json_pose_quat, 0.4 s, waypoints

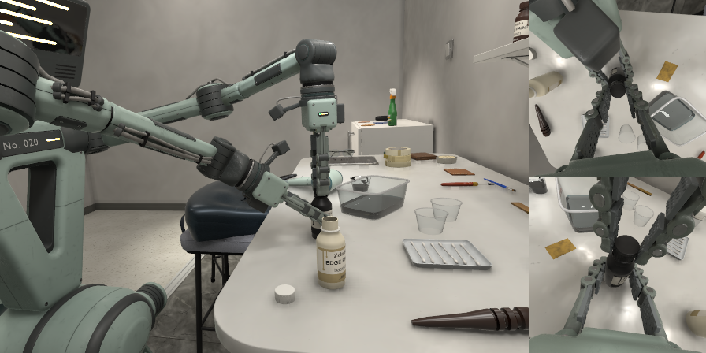R 693 86 44, 74 36 -57, 44 -90 0, 39. L 693 86 114, 1 0 -100, -26 96 0, 27. Camera 723 -550 267, -21 95 -21, 98 21 -6
{"right": {"position": [0.693, 0.086, 0.044], "rotation": [0.107, -0.864, -0.200, -0.450], "gripper": 0.039}, "left": {"position": [0.693, 0.086, 0.114], "rotation": [0.003, -0.134, 0.991, 0.001], "gripper": 0.027}}

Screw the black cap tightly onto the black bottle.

{"right": {"gripper": 0.000}, "left": {"rotation": [0.003, 0.070, 0.998, 0.000], "gripper": 0.000}}
